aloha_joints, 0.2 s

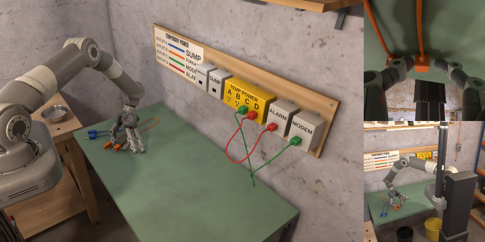R joints -41 76 -8 67 -9 84 69, 449 327 24, -49 -23 -84, 42 -91 0, 33, tips 0 -29 176, 30 125 157, 0 27 178, -30 125 157. Torso joints 984. Camera 150 -733 887, 44 70 -57, 84 -54 -1
[-0.718, 1.332, -0.137, 1.165, -0.153, 1.461, 1.203, 0.22, 0.000, -0.029, 0.176, 0.030, 0.125, 0.157, 0.000, 0.027, 0.178, -0.030, 0.125, 0.157, 0.984]

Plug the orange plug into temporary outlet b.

[-0.726, 1.336, -0.138, 1.168, -0.152, 1.455, 1.212, 0.16, 0.000, -0.025, 0.176, 0.030, 0.125, 0.157, 0.000, 0.023, 0.178, -0.030, 0.125, 0.157, 0.984]
